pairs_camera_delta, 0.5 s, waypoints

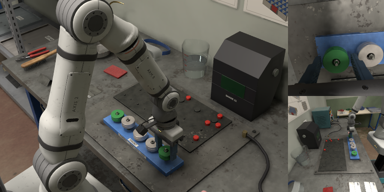R 72 178 1158, 6 79 61, -64 -44 63, 57. Base. Camera 1823, -5 -79 -61

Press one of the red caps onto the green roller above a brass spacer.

position x=+35 y=-47 z=+7 rotation rx=-0.4 ry=+0.0 rz=+0.1 grip=-27
